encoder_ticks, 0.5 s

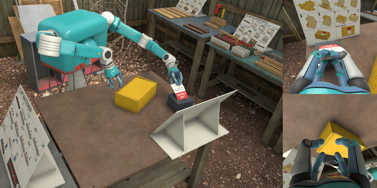R joints 104 63 -98 120 91 -51 0, 443 -142 919, 23 28 -93, 16 93 32, 42, tips 0 -28 123, 28 0 123, 0 28 123, -28 0 123. L joints 58 38 -47 65 98 -24 97, 713 142 889, 67 -66 -34, -33 -67 66, 0, tips 0 6 123, 7 0 123, 0 -7 123, -7 0 122. Torso joints 373. Base. Camera 1150 -1199 1706, -38 74 -55, 86 51 9
3233,2767,934,3418,3085,1473,2051,42,0,-28,123,28,0,123,0,28,123,-28,0,123,2711,2478,1509,2785,3166,1777,3154,0,0,6,123,7,0,123,0,-7,123,-7,0,122,373,0,0,2048

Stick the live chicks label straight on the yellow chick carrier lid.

3181,2739,964,3343,3082,1590,1808,42,0,-28,123,28,0,123,0,28,123,-28,0,123,2715,2541,1455,2977,2737,1799,3674,0,0,-2,119,-4,0,117,2,4,117,1,1,118,373,0,0,2048
